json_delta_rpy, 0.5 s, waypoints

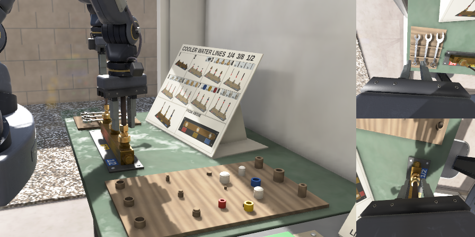R 381 35 882, 0 0 -100, -97 -26 0, 31. L 409 492 950, 0 0 -100, 0 -100 0, 24. Base. Camera 195 -843 1131, 34 91 -26, 94 -35 1

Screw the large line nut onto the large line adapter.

{"right": {"position": {"x": -0.1, "y": 0.4, "z": -0.5}, "rotation": {"roll": -0.1, "pitch": 0.1, "yaw": 61.6}}, "left": {"position": {"x": 0.0, "y": 0.0, "z": -0.1}}, "base": {"forward": 0.0, "left": -0.1, "turn_left": 0.0}}
